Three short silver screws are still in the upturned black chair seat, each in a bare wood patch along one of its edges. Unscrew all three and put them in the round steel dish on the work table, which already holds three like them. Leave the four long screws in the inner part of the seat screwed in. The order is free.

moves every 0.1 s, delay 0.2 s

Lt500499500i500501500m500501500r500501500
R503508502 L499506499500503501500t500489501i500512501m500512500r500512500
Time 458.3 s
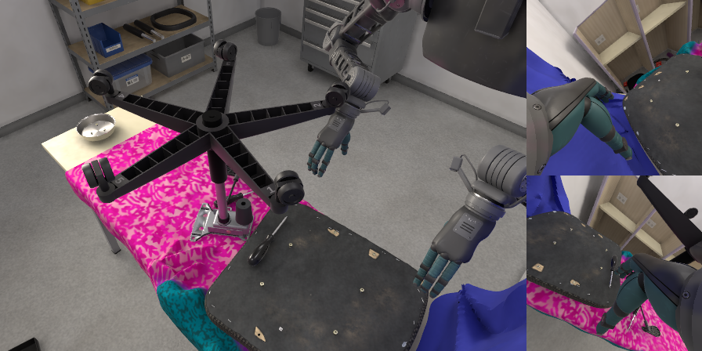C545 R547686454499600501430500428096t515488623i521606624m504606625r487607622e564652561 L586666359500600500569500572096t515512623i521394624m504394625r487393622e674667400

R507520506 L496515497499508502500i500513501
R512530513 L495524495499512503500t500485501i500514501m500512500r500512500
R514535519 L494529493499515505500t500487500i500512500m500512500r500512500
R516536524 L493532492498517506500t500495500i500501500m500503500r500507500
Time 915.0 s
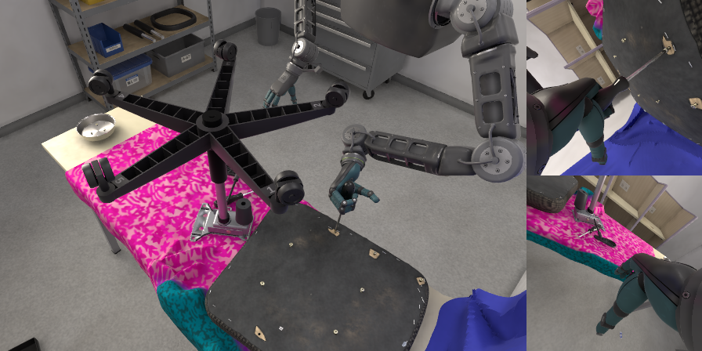C545 R517718560499600500420500440096t515488623i521606624m504606625r487607622e539616648 L561696414538520410592479534026t477505613i521465577m505464579r491470576e632647415

Lm500502502r500500501
Li500502502r500498501
Li500501502m501500501
Li500501503
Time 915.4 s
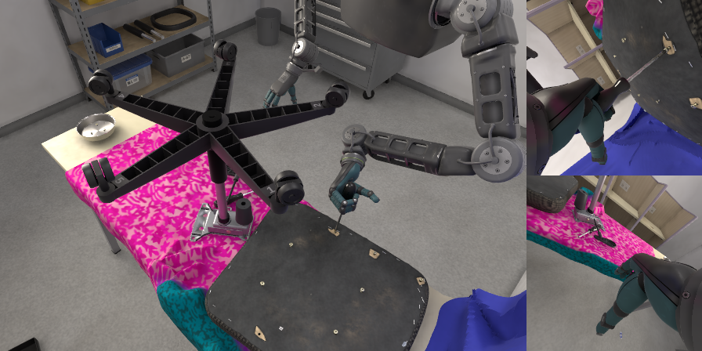C545 R517718560499600500420500440096t515488623i521606624m504606625r487607622e539616648 L561696414538520410592479534023t477505613i520467580m505467582r491472577e632647415

Li500501503
L499500500500503500500i500501503r500499500
L493500498500517500500i500501502
L487500495501532499500
L484499495500540499500i500500501
L483499498500542500500
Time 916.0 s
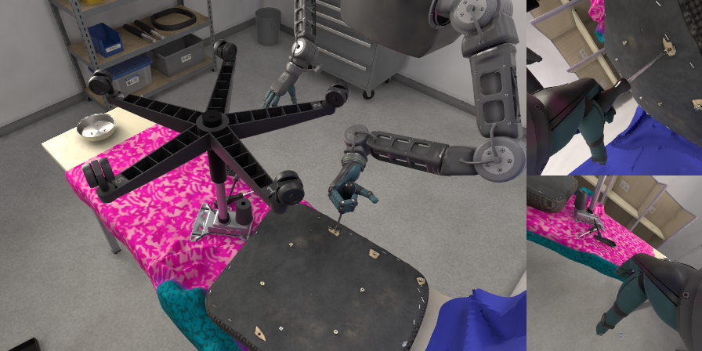C545 R517718561499600500420499440096t515488623i521606624m504606625r487607622e539616648 L559696414528520406595479524022t477505613i520469585m506467582r491470577e634645413

L483500502501543500500
L483500505501543500500e522457484
L484500507500543500500
L485499509500542500500
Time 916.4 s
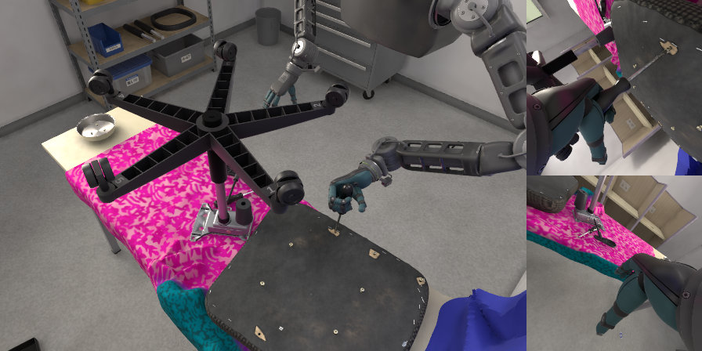C545 R517718560499600500420500440096t515488623i521606624m504606625r487607622e539616648 L549695413471520407592479467022t477505613i520469585m506467582r491470577e646628404

L490500510500536499500
L492501509500530499500e497482492
L492501509500528499500e486483489
L493499508500528500500e481482488
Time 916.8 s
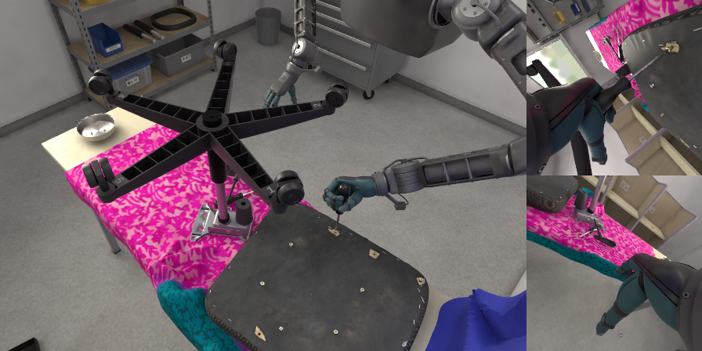C545 R517718560499600500420500440096t515488623i521606624m504606625r487607622e539616648 L541695418424520438558479422022t477505613i520469585m506467582r491470577e651616401

L495499509500528500500e478485489
L496500512500528499500e473486489
L496500515500533499500
L497499516500537500500
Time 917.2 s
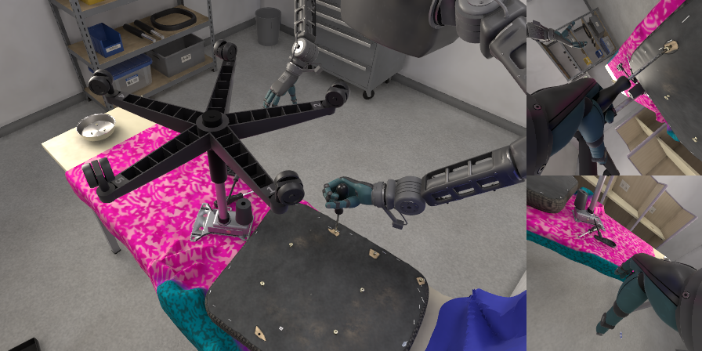C545 R517718560499600500420500440096t515488623i521606624m504606625r487607622e539616648 L538695424405519474522478405022t477505613i520469585m506467582r491470577e644609396

L500500511500526499500
L501500505500511499500
hold
hold
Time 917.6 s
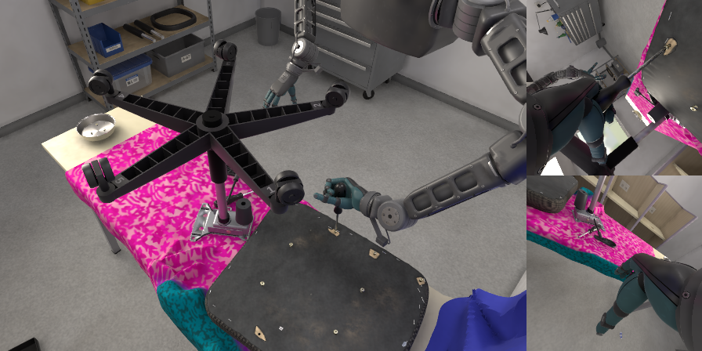C545 R517718560499600500420499440096t515488623i521606624m504606625r487607622e539616648 L537695431404520517478478405022t477505613i520469585m506467582r491470577e630604392

hold
L499500501
Li500500498m500500498r499500498
Li499500496m500502492r500502492
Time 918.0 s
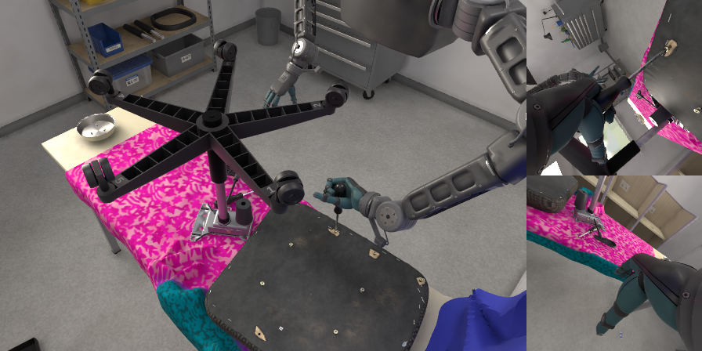C545 R517718560499600500420499440096t515488623i521606624m504606625r487607622e539616648 L538695431404521519476478405022t477505613i520469585m506467582r491470577e629604392

Li499500496
Li500500496m500501493r500501493
Li500500496m500499496r500501493
Li500499497m500498497r500501493
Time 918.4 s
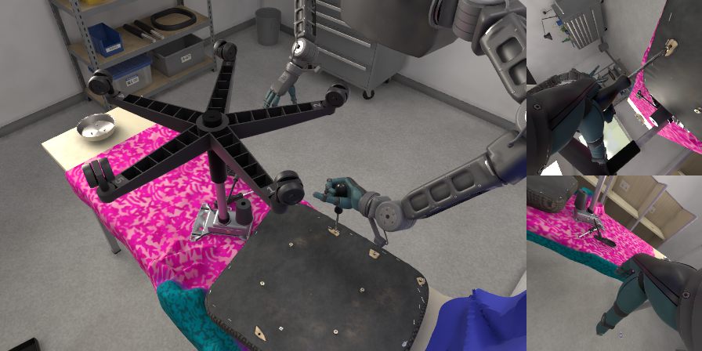C545 R517718560499600500420500440096t515488623i521606624m504606625r487607622e539616648 L537695432404520519476478405021t477505613i519469582m506468576r491471572e629604392

Li500499497m499498497r500501492
Li500499497m499498496
Li500499497
Li500499497m500499496r500499495
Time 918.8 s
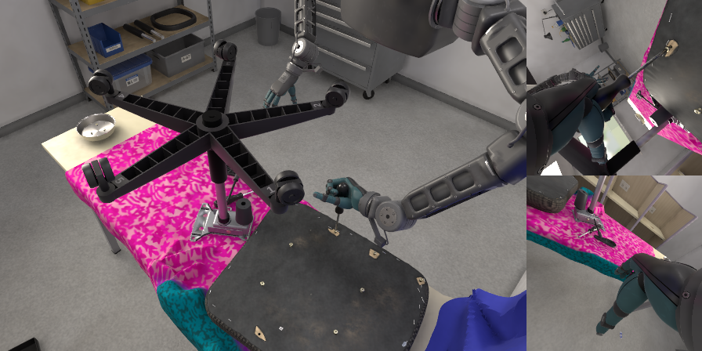C545 R517718560499600500420500440096t515488623i521606624m504606625r487607622e539616648 L538695432404521519476478405022t477505613i519468578m506467572r491472567e629604392

Li500499497
Li501498498
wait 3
L499500494500485501500
L499501487501470501500
L504501486500467500500
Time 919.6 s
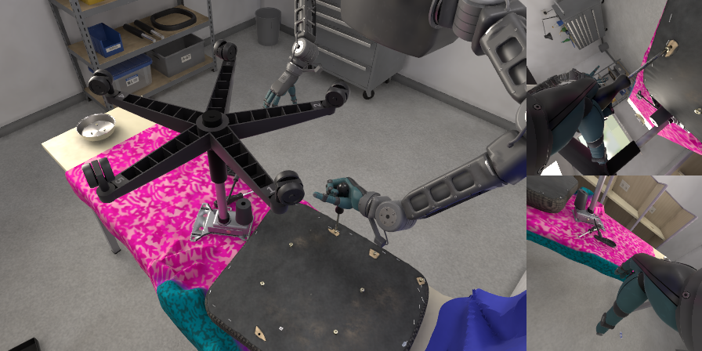C545 R517718560499600500420500440096t515488623i521606624m504606625r487607622e539616648 L538695432404521519476478405024t477505613i520466573m505467571r491472566e629604392

L505501487500470500500
L505501488500472501500
L506501490500472500500i500499499
L507502490500473500500e518516511
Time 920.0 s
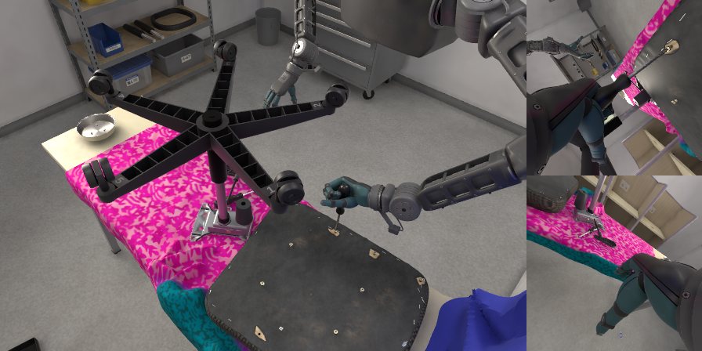C545 R517718560499600500420500440096t515488623i521606624m504606625r487607622e539616648 L537695425405520478518479404025t477505613i520465573m505466571r491472566e643609396

L508501490500471501500i500499498e513519511
L510501490499467501500
L512502491499464500500
L513502491499462500500
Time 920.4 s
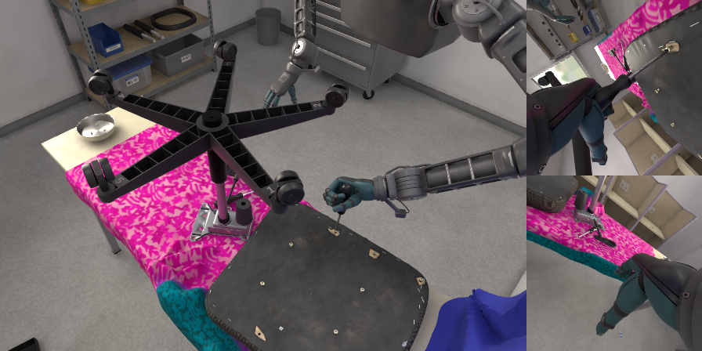C545 R517718560499600500420499440096t515488623i521606624m504606625r487607622e539616648 L540695419421521443554480418026t477506613i520464573m505465571r491471566e651615400

L515502493499462500500
L516502496499462500500
L517502498499462501500
L516502500499461501500
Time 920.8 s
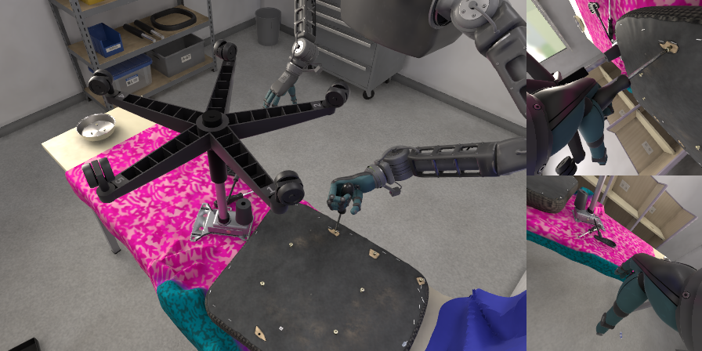C545 R517718560499600500420500440096t515488623i521606624m504606625r487607622e539616648 L547695413460521411587479456026t477506613i520464573m505465571r491471566e648625403

L516501503499461501500e470539520
L515500506499461501500
L512500506499469500500
L506500504499484500500
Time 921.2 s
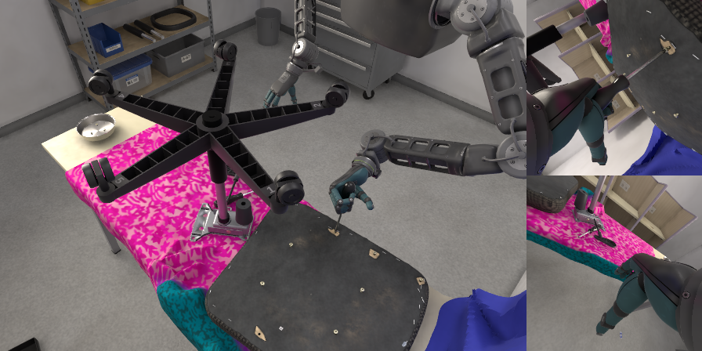C545 R517718560499600500420500440096t515488623i521606624m504606625r487607622e539616648 L555696412505521402598479500026t477506613i520464573m505465571r491471567e639640410

hold
hold
hold
L497500500500502500500
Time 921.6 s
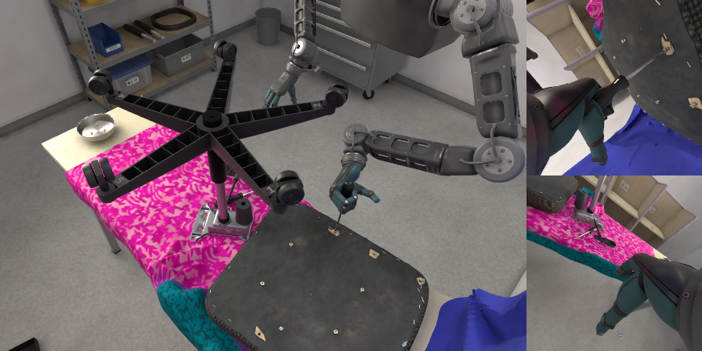C545 R517718560499600500420499440096t515488623i521606624m504606625r487607622e539616648 L561696414537521409592478532026t477506613i520464572m505465571r491471566e633647415

L495501498500509500500
L493501497500515500500
L493501497500517500500
L492500498500518500500
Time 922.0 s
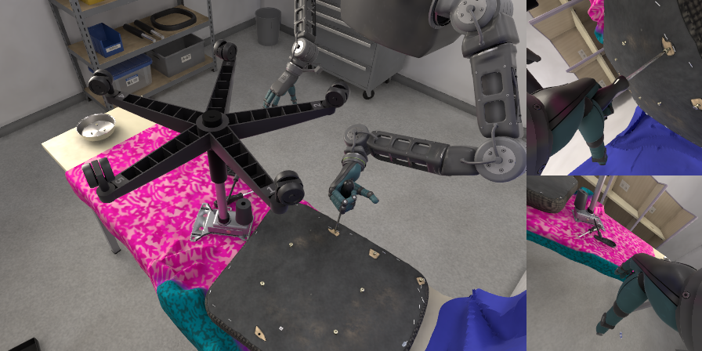C545 R517718560499600500420499440096t515488623i521606624m504606625r487607622e539616648 L560696414534521408593478529026t477506613i520464572m505466571r491471566e634646414

L492500500499518500500
L494501499500517501500
L494501499500517501500
L494501499500514500500
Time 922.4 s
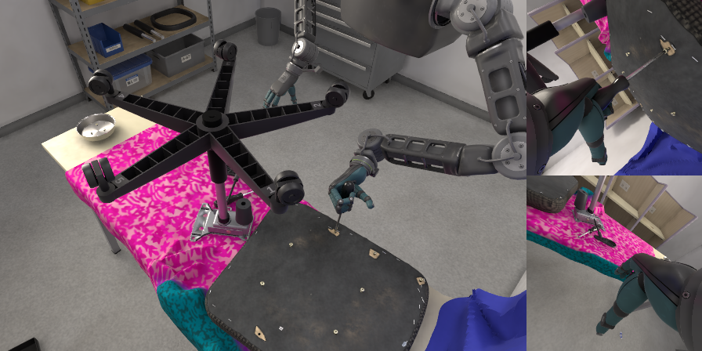C545 R517718560499600500420500440096t515488623i521606624m504606625r487607622e539616648 L555696412506521402598478502026t477506613i520464572m505466570r491472566e639639409

hold
hold
hold
hold
